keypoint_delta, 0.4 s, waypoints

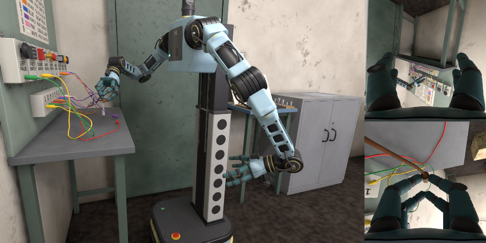R -356 123 956, -9 70 -71, 99 0 -12, 9, tips 19 -12 130, 19 12 130, -19 5 128, -19 -6 128. L 201 377 753, -84 39 38, -37 12 -92, 112, tips 19 66 131, 19 -66 131, -19 -66 131, -19 66 131. Base. Camera 1101, 1 24 97, 100 -2 0

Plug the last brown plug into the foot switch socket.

R520456456497496498479496498t500512495i500481491m500489494r500511495 L500500500t500500500r500500500 B500500500
